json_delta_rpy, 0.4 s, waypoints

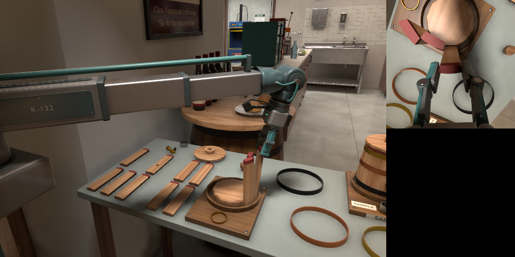R 555 -575 191, -13 23 -97, 86 50 0, 35. Base. Camera -225 -718 557, 84 42 -36, 44 -90 -2

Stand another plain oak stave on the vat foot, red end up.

{"arm": {"position": {"x": -4.8, "y": 7.7, "z": -6.0}, "rotation": {"roll": -2.7, "pitch": -1.3, "yaw": 0.0}, "grip": 0.27}, "base": {"forward": 0.0, "left": -0.1, "turn_left": 0.0}}
